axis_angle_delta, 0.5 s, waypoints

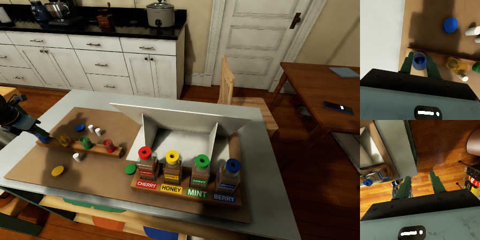R 360 -442 321, 0 0 -100, -17 -98 0, 49. L 581 571 85, 24 -5 -97, -20 -98 0, 33. Base. Head -1 45. Camera 165 -1 573, 71 -1 -71, -2 -100 0

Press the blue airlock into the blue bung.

right position: 0.0 0.0 0.0
left position: -0.3 -4.6 7.3; rotation: 0.00 0.22 -0.98 1.4; gripper: 1.9
